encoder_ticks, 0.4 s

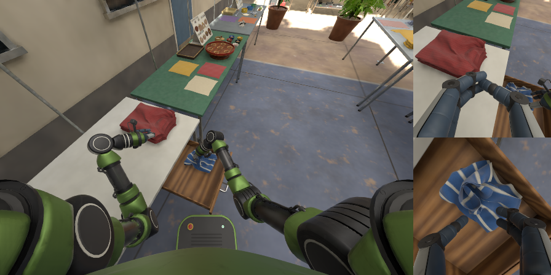R joints -21 16 80 40 -91 85, 528 30 782, 13 5 -99, 44 -90 1, 49, tips 0 -34 146, 12 32 147, -12 33 147. L joints 30 2 129 63 -104 68, 536 301 1040, 76 -8 -64, -10 -99 0, 0, tips 0 2 140, 12 -1 145, -12 -1 145. Torso joints 618. Base. Head 0 55. Camera 106 1 1613, 57 0 -82, 0 -100 0
1805,2225,2960,2503,1009,3012,49,0,-34,146,12,32,147,-12,33,147,2390,2076,3514,2770,859,2819,0,0,2,140,12,-1,145,-12,-1,145,618,0,0,2048,2048,2674

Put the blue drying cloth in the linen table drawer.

1792,2325,2800,2487,899,2868,49,0,-34,146,12,33,147,-12,33,147,2390,2076,3514,2770,859,2819,0,0,9,143,12,-5,147,-12,-5,147,618,0,0,2048,2048,2672
